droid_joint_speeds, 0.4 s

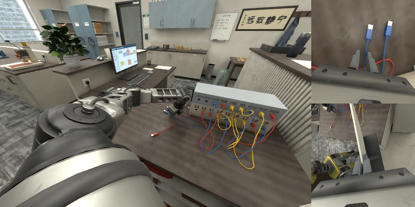R joints 131 65 -122 81 -41 88 -35, 453 -324 328, 4 58 -82, 77 -54 -35, 4. L joints 58 53 -68 71 56 -86 111, 495 451 15, -1 31 -95, 100 5 1, 20. Torso joints 462. Base. Head 55 35. Camera 91 72 502, 47 67 -57, 82 -57 0

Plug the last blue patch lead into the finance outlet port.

[0.00, 0.00, 0.00, 0.00, 0.00, 0.00, 0.00, 1.00, 0.13, 0.03, -0.09, 0.11, -0.14, -0.18, 0.06, 0.75, -0.001, 0.000, 0.000, 0.000, 0.00, 0.00]
